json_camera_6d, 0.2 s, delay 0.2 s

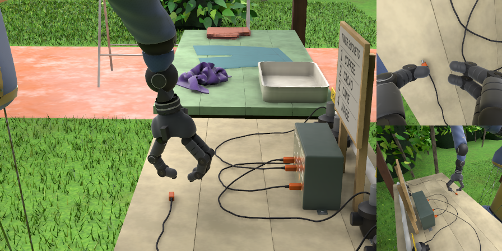R -10 127 1552, 20 92 35, 89 -2 -45, 37, tips 0 -30 159, 15 29 160, -15 29 160. Camera 664, -1 -95 -31
{"arm": {"position": [-0.010, 0.127, 1.552], "rotation": [0.404, -0.396, 0.825, 0.894, -0.022, -0.448], "gripper": 0.037, "thumb": [0.000, -0.030, 0.159], "index": [0.015, 0.029, 0.160], "middle": [-0.015, 0.029, 0.160]}}

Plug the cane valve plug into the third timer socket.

{"arm": {"position": [-0.041, 0.156, 1.549], "rotation": [0.288, -0.299, 0.910, 0.958, 0.085, -0.275], "gripper": 0.037, "thumb": [0.000, -0.031, 0.158], "index": [0.015, 0.029, 0.160], "middle": [-0.015, 0.029, 0.160]}}
